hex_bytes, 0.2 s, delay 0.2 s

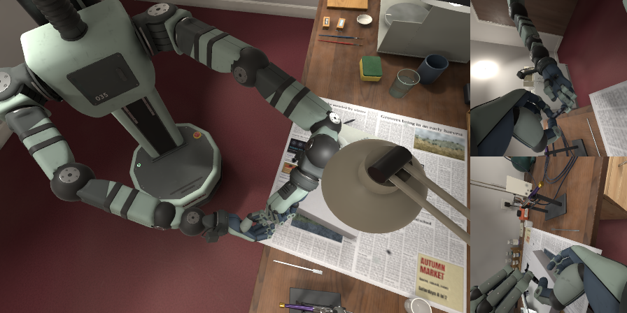R 38 652 128, 90 -25 36, 41 76 -50, 9, tips 15 24 91, 14 55 92, 6 37 63, -8 34 55. L 59 635 120, 7 83 -55, 93 15 34, 0, tips 15 -30 90, 17 -44 92, 5 -37 55, -8 -36 49. Camera 1522, -8 90 43, 100 9 0

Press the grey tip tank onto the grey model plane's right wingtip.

8047EB83C7FE7D97F9E45800800800800800800800800800800800800800800800800800800FFF800800800800800800800800800800800800
